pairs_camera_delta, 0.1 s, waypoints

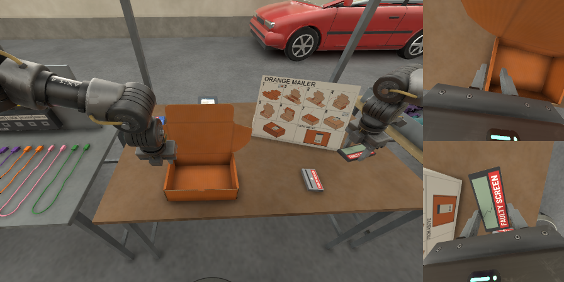R 543 40 654, 18 67 72, 26 68 -69, 58. L -164 69 604, -1 43 90, 100 -1 1, 30. Base. Camera 618, 0 -71 -70

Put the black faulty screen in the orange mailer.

R: position x=-124 y=+18 z=-19 rotation rx=-0.4 ry=-13.6 rz=-12.7 grip=-5 | L: position x=+0 y=+0 z=+0 rotation rx=+0.1 ry=+0.0 rz=+0.0 | base forward=+0 left=+0 turn_left=+0.0
